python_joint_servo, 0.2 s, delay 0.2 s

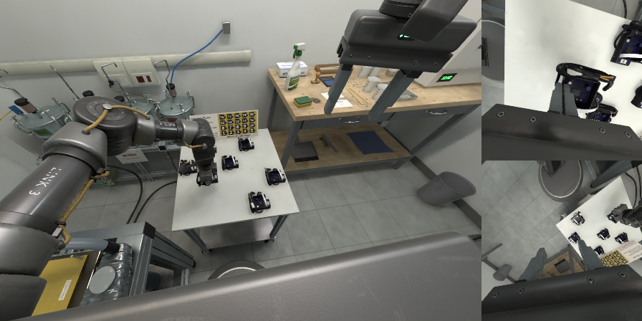R joints 161 36 -112 127 -74 58 -157, 330 -239 1307, 0 0 -100, 42 91 0, 62. L joints 89 0 -123 77 -62 5 78, 535 73 829, 1 8 -100, 100 -1 1, 2. Torso joints 776. Base. Head -9 51. Camera 125 -13 1466, 62 -10 -78, -17 -99 0
right.servo_j([2.813, 0.621, -1.959, 2.212, -1.285, 1.016, -2.740])
right.gripper.move(0.062)
left.servo_j([1.548, -0.004, -2.149, 1.342, -1.077, 0.080, 1.366])
left.gripper.move(0.002)
torso.move(0.776)
base.move(0.000, 0.000, 0.000)
head.move(-0.166, 0.895)

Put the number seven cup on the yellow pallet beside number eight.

right.servo_j([2.814, 0.621, -1.958, 2.213, -1.286, 1.017, -2.738])
left.servo_j([1.782, 0.057, -2.044, 1.571, -1.191, 0.203, 1.441])
left.gripper.move(0.000)
head.move(-0.168, 0.894)
